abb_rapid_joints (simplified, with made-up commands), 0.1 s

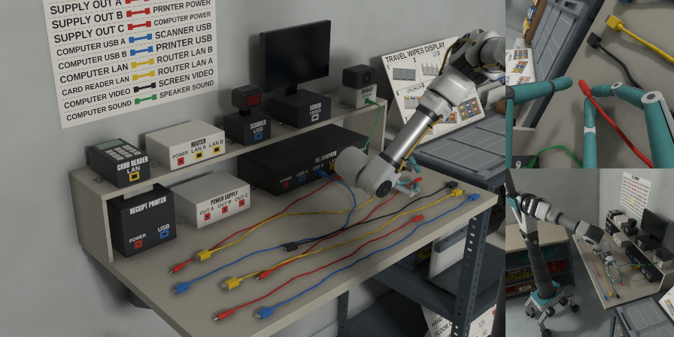R joints 56 70 -111 98 44 -103 -13, 271 -692 877, -40 -81 -44, 20 40 -90, 20, tips 0 -32 201, 7 5 200, -8 4 200. Torso joints 483. Base. Camera 107 860 1621, 35 -84 -42, -93 -38 -1
MoveAbsJ [55.9,69.6,-110.9,98.2,43.7,-103.2,-13.3], v10, fine, tool0;
g_MoveTo 20.0;
Set_thumb [0.0,-31.8,200.9];
Set_index [7.3,4.5,199.7];
Set_middle [-7.6,4.5,199.7];
Set_torso [482.7];
Set_base [0.0,0.0,0.0];

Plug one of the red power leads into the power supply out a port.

MoveAbsJ [55.9,69.6,-110.9,98.2,43.7,-103.2,-13.2], v10, fine, tool0;
g_MoveTo 14.9;
Set_thumb [0.0,-23.2,200.9];
Set_index [7.1,4.4,199.7];
Set_middle [-7.4,4.4,199.6];
